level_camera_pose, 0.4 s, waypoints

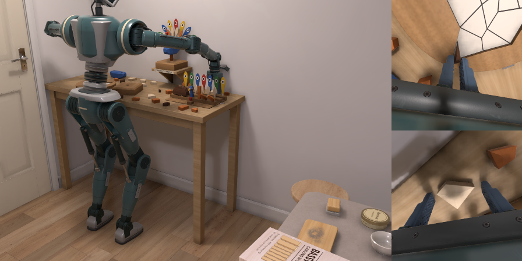R 118 623 2323, 0 100 0, 56 0 -83, 83. L -686 605 2616, 0 100 -1, -96 0 -28, 12. Base. Camera 643, 0 36 93, 100 0 0
R529656831500600500556500417083 L328651904500600499404500472012 B500500500

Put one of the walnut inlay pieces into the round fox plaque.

R529656831501600500555499416060 L328651904501600499404500472027
